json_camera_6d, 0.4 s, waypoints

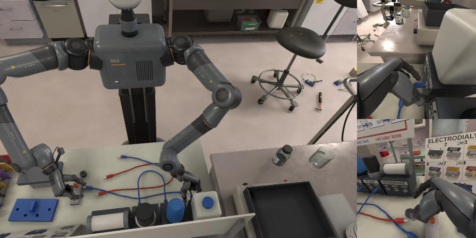R -420 304 986, 63 45 63, 6 78 -62, 19, tips 26 20 124, 26 72 125, 6 40 65, -13 38 59. L 58 349 1043, 1 97 25, -87 13 -48, 28, tips 23 -10 125, 25 -68 125, 6 -40 65, -13 -38 59. Base. Camera 1937, 6 -62 -78
{"right": {"position": [-0.420, 0.304, 0.986], "rotation": [0.773, -0.429, -0.467, 0.060, 0.782, -0.620], "gripper": 0.019, "thumb": [0.026, 0.020, 0.124], "index": [0.026, 0.072, 0.125], "middle": [0.006, 0.040, 0.065], "ring": [-0.013, 0.038, 0.059]}, "left": {"position": [0.058, 0.349, 1.043], "rotation": [0.500, 0.217, -0.839, -0.866, 0.134, -0.481], "gripper": 0.028, "thumb": [0.023, -0.010, 0.125], "index": [0.025, -0.068, 0.125], "middle": [0.006, -0.040, 0.065], "ring": [-0.013, -0.038, 0.059]}, "base": [0.000, 0.000, 0.000]}

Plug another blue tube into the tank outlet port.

{"right": {"position": [-0.420, 0.305, 0.986], "rotation": [0.773, -0.429, -0.468, 0.060, 0.783, -0.619], "gripper": 0.019, "thumb": [0.026, 0.020, 0.124], "index": [0.026, 0.071, 0.125], "middle": [0.006, 0.040, 0.065], "ring": [-0.013, 0.038, 0.059]}, "left": {"position": [0.055, 0.342, 1.060], "rotation": [0.500, 0.216, -0.839, -0.866, 0.132, -0.482], "gripper": 0.038, "thumb": [0.026, 0.001, 0.124], "index": [0.026, -0.069, 0.125], "middle": [0.006, -0.040, 0.065], "ring": [-0.013, -0.038, 0.060]}, "base": [0.000, 0.000, 0.000]}
